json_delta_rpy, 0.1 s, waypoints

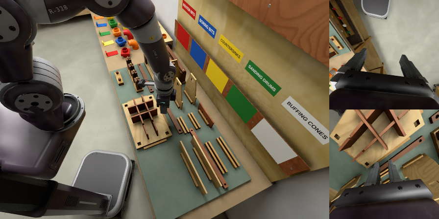R 245 -461 116, 0 0 -100, 100 3 0, 26. L 376 173 301, 0 0 -100, 0 100 0, 94. Base. Camera -134 -513 679, 55 7 -83, 13 -99 0

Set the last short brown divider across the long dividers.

{"right": {"position": {"x": 23.0, "y": -97.8, "z": 0.0}, "rotation": {"roll": -0.4, "pitch": -0.1, "yaw": -31.5}, "grip": 0.33}, "left": {"position": {"x": -0.2, "y": 0.3, "z": 0.2}}, "base": {"forward": -0.2, "left": -0.5, "turn_left": 0.0}}
